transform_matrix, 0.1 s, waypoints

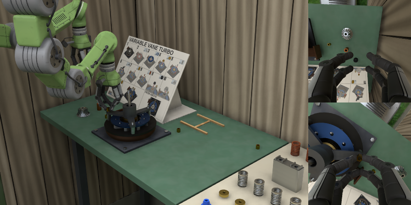R 440 35 101, 0 0 -100, -56 83 0, 7, tips 18 -11 146, 18 12 146, -18 6 143, -18 -5 143. L 480 297 185, 0 0 -100, -2 100 0, 29, tips 19 23 147, 18 -22 147, -18 -23 146, -18 23 147. Base. Camera -370 -1286 773, 56 72 -40, 78 -62 -3
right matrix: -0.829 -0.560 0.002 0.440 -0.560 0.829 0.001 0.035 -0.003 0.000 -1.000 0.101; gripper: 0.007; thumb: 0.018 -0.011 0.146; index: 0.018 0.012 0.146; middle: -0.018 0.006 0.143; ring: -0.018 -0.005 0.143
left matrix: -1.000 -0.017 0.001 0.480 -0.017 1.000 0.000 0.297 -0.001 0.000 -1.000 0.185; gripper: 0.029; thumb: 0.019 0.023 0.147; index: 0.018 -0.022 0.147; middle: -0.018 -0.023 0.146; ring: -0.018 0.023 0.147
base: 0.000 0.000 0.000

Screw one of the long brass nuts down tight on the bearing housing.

right matrix: -0.960 -0.282 0.004 0.441 -0.282 0.960 0.000 0.030 -0.004 -0.001 -1.000 0.102; gripper: 0.000; thumb: 0.019 0.007 0.137; index: 0.017 -0.013 0.133; middle: -0.018 -0.011 0.134; ring: -0.018 0.012 0.134
left matrix: -1.000 -0.020 0.001 0.480 -0.020 1.000 -0.003 0.297 -0.001 -0.003 -1.000 0.185; index: 0.018 -0.023 0.147; ring: -0.018 0.023 0.146
